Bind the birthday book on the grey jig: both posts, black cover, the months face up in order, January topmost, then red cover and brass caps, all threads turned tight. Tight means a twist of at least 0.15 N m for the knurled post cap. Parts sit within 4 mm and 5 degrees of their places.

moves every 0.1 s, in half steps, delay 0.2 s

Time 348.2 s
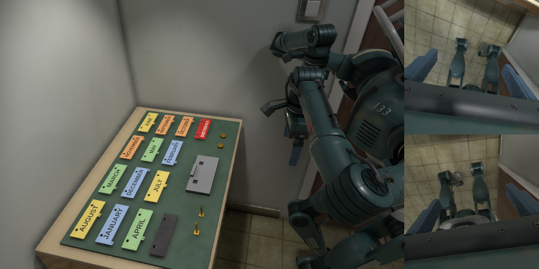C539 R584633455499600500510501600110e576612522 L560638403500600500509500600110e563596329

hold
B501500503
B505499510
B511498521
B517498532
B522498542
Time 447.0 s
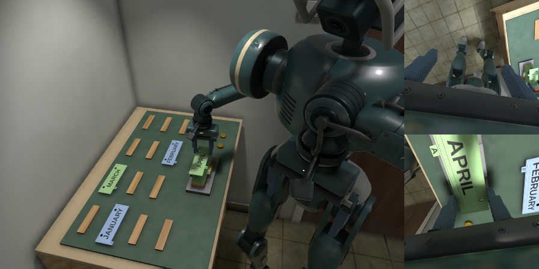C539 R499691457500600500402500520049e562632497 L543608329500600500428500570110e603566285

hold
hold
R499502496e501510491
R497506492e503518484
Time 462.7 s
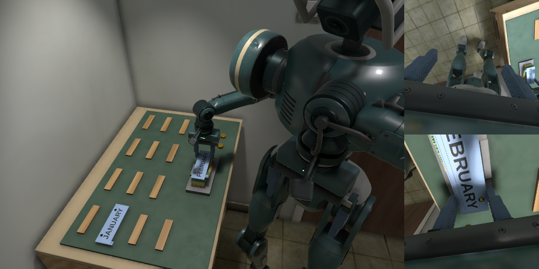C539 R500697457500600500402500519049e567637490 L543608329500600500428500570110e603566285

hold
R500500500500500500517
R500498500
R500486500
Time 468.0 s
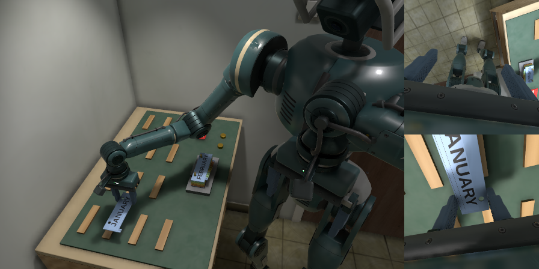C539 R434699410499600500402499522049e495654454 L543608329500600500428500570110e603566285

R583482562e574502565
R586484563e579498562
R586484563e582492560
R584484564e576474571
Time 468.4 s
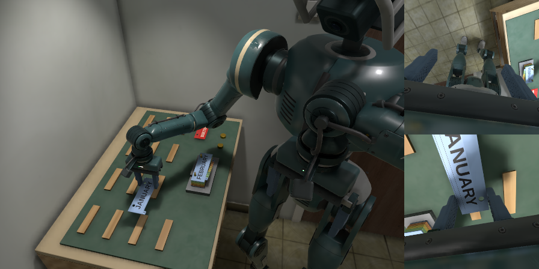C539 R452695423499600500402499521049e510655470 L543608329500600500428500570110e603566285

R583482562e573460576
R583482562e581456567
R585486562e594458552
R583488562e603454540
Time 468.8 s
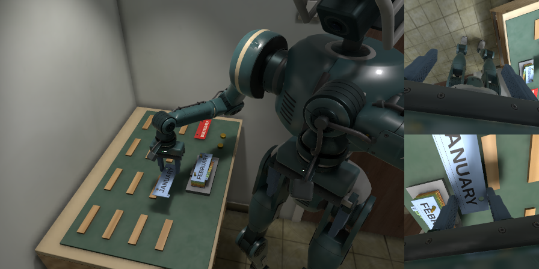C539 R471692437500600500402500521049e527650486 L543608329500600500428500570110e603566285

R583492562502500499500e616456523
R580500559e616454511
R571506552503500501500e606454501
R551514537e582472486
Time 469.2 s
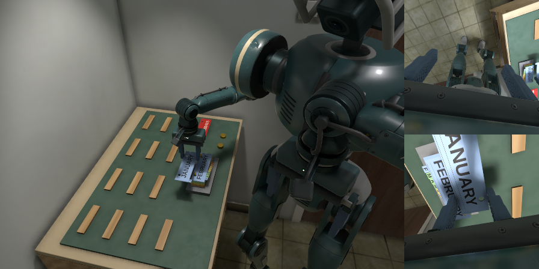C539 R489689450500600500402500520049e550640494 L543608329500600500428500570110e603566285

R526522519e547498477
R508522506e519508481
hold
hold
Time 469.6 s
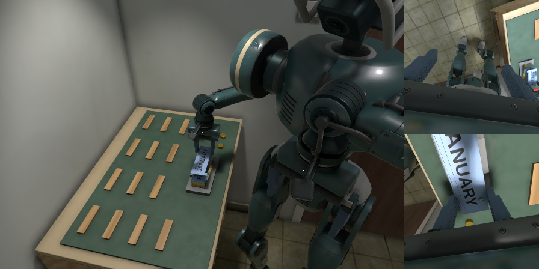C539 R500692458500600500402500520049e567635492 L543608329500600500428500570110e603566285

hold
R499504496
R497508492
R498512494
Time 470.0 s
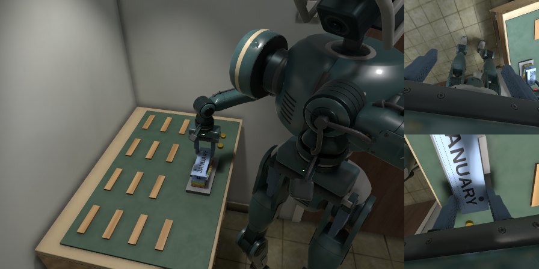C539 R500693458500600500402500520049e568635491 L543608329500600500428500570110e603566285

R499516498
R500518500
R500518500
R500510500
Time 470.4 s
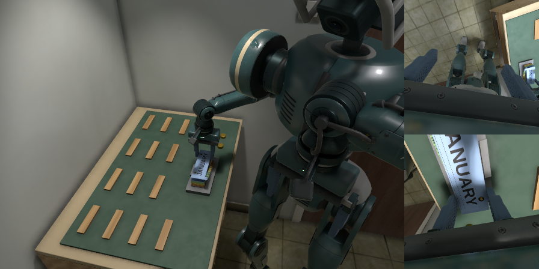C539 R500696457500600500402500520049e567636490 L543608329500600500428500570110e603566285

R500504500
hold
hold
R500500500500500500517
hold
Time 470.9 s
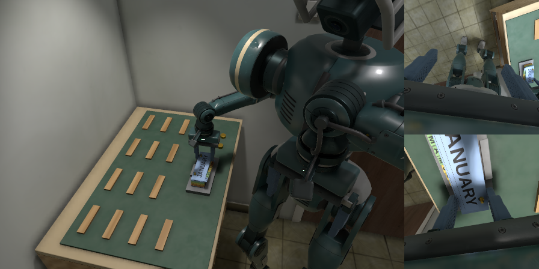C539 R500698457500600500402500520049e567637490 L543608329500600500428500570110e603566285

hold
hold
R500498500
R500488500
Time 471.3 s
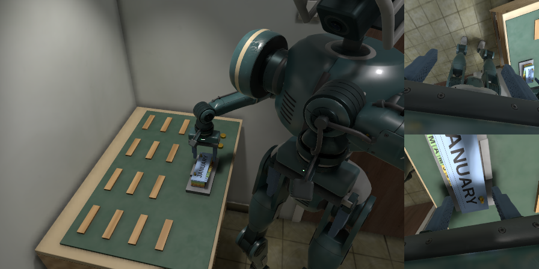C539 R500698457500600500402500520066e567637490 L543608329500600500428500570110e603566285

R499476504
R496470525e508492504
R494472551e521498488
R493492577e530510471
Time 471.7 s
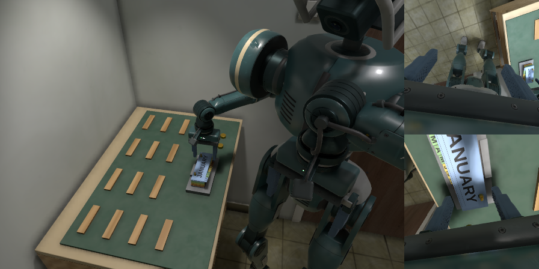C539 R500696457500600500402500520066e567636491 L543608329500600500428500570110e603566285

R492512594e527518463
R494524599e514510478
R492526600e502510487
R492528600e493508498
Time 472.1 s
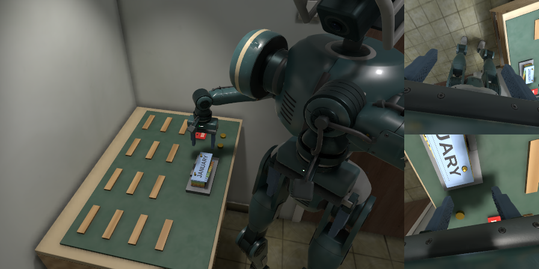C539 R498694472500600500402500520066e572638486 L543608329500600500428500570110e603566285

R492528598e487502511
R492524592e481508507
R493520579e479512501
R496514554e484508503
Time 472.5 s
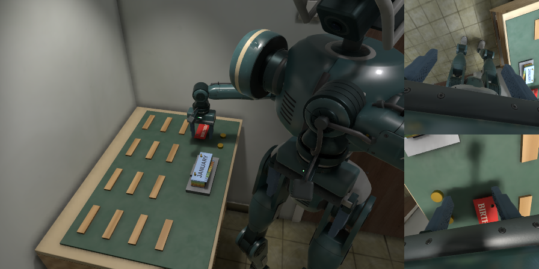C539 R496700493500600500402500520066e571639486 L543608329500600500428500570110e603566285

R497508533
R499504515
hold
hold
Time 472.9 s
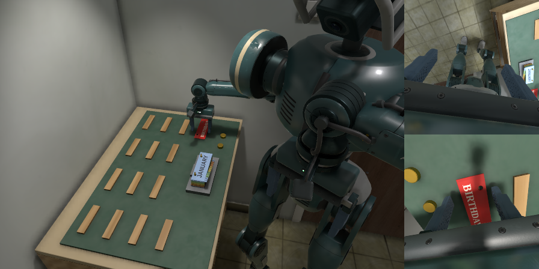C539 R495703506500600500402500520066e568640487 L543608329500600500428500569110e603566285

hold
R500518500
R500534500500500500493
R500534500
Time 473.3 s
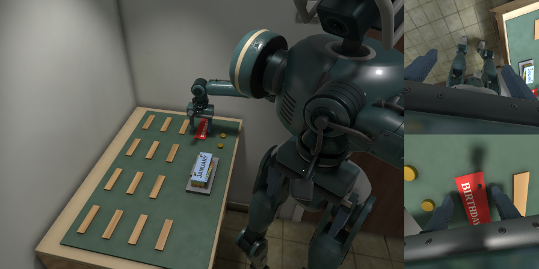C539 R495703507500600500402500520066e568640487 L543608329500600500428500569110e603566285

R500522500
R500512500
R500504500
hold
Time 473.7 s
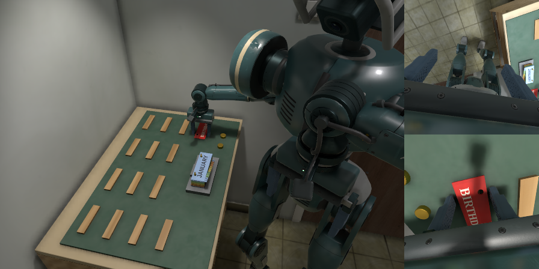C539 R494710507500600500402500520059e567642486 L543608329500600500428500570110e603566285

R500498500500500500486
R500500500
hold
R500502500500500500493
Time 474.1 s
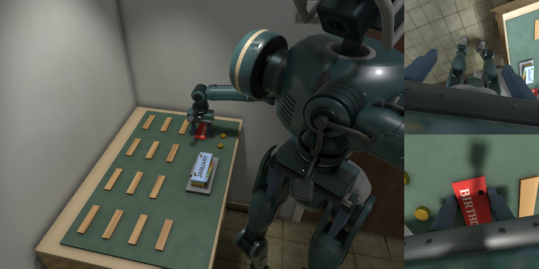C539 R494710507500600500402500520050e567642486 L543608329500600500428500570110e603566285

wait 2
R500500500
R500490500
R499476498
R500458481
R498446458
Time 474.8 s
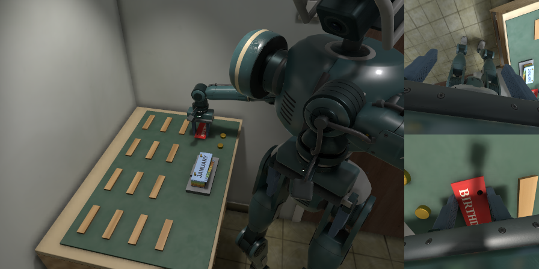C539 R494708507500600500402500520049e567642486 L543608329500600500428500570110e603566285

R497448431
R498458410e511512477
R499464399
R499466401
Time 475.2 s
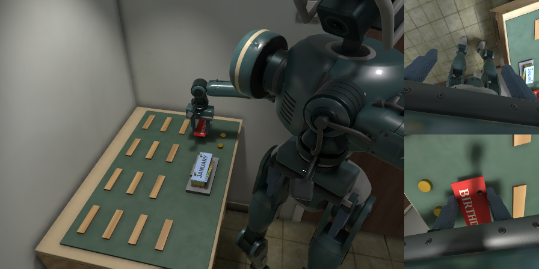C539 R494698496500600501402500520049e570640486 L543608329500600500428500569110e603566285

R499470399497500499500
R500476396
R499486394
R501494394e483534464
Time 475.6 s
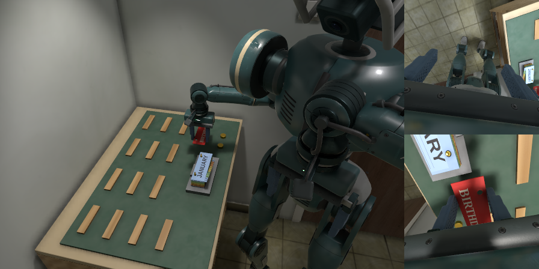C539 R495691474500600500402500520049e570644480 L543608329500600500428500570110e603566285

R501498394e477538459
R499502394e473536459
R500506403
R501512417
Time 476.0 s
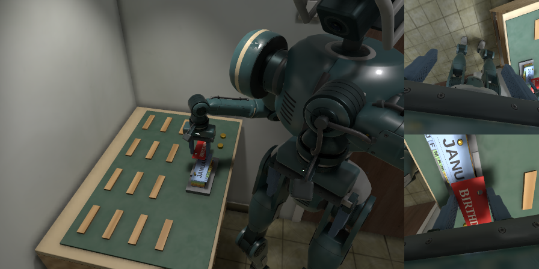C539 R495689451500600500402499521049e567651473 L543608329500600500428500569110e603566285

R501520449
R501522478499498498500
R501516496
R500506500500500500500
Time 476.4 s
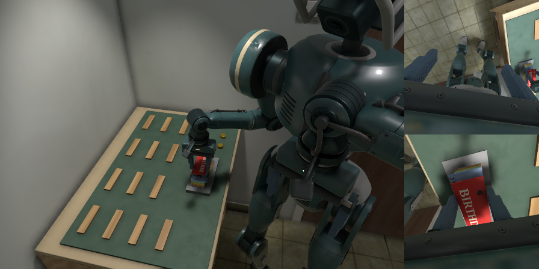C539 R495692437500600500402500521049e563656466 L543608329500600500428500570110e603566285

hold
hold
R497502497500502500500
R494504494
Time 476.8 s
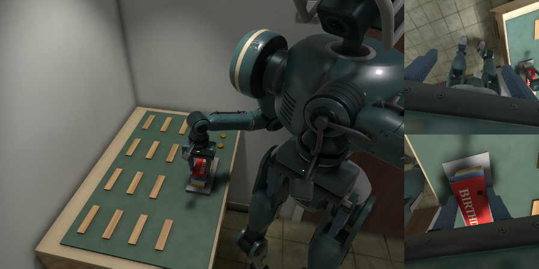C539 R495694436500600500402500520049e563656466 L543608329500600500428500570110e603566285

R496508495
R499514498
R500516500
R500514500
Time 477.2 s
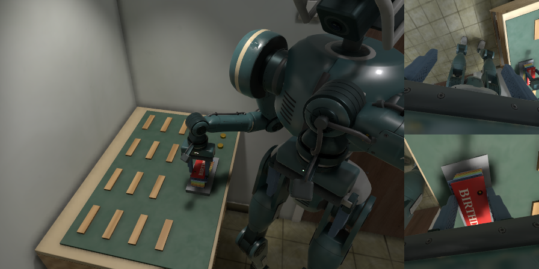C539 R495695436500600500402500521049e562657465 L543608329500600500428500570110e603566285

R500508500
hold
hold
R500500500500500500517
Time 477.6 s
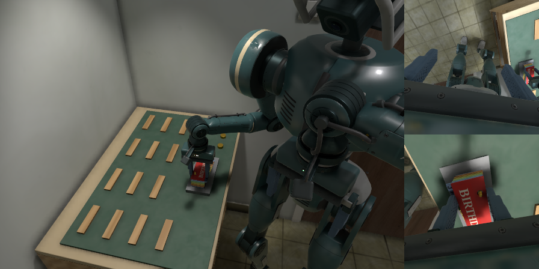C539 R495697436500600500402500521049e563656465 L543608329500600500428500570110e603566285

R500498500
R500488500
R502478506
R508472529
R520476557500498500474
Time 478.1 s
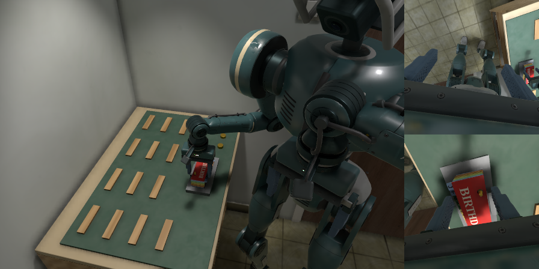C539 R495697436500600500402500521066e563656465 L543608329500600500428500570110e603566285

R530486581500496500500e550456535
R535494594500494500500e563446535
R537500599500494500500
R537504599500492500500
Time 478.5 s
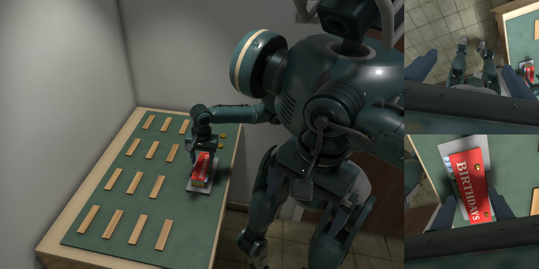C539 R498692446500600500402500519051e569651471 L543608329500600500428500570110e603566285

R536512598501492502500
R535520596503492501500e546448510
R535526596502492499500e538472487
R537528593500492500500e530478488
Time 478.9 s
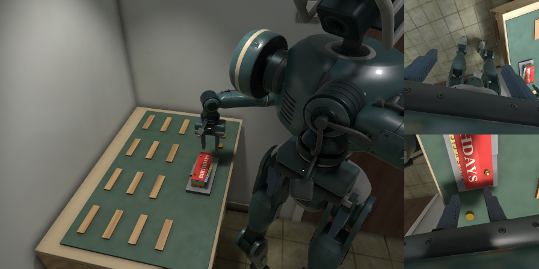C539 R506693467500600499401500514040e581637478 L543608329500600500428500570110e603566285

R537528593500492500500e521486488
R536528591503492501500e513494489
R533528584503494501500e508494497
R529524572502496499500e500500500
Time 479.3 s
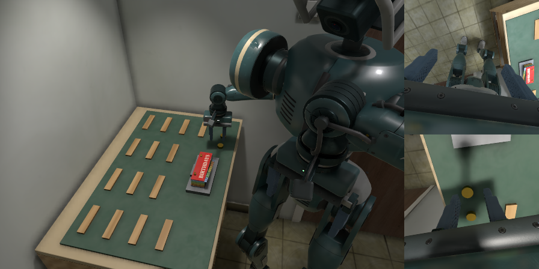C539 R513699487500600499400500507040e587632476 L543608329500600500428500570110e603566285

R520516552e496508495
R511510530e497512491
R505504513e498508494
hold
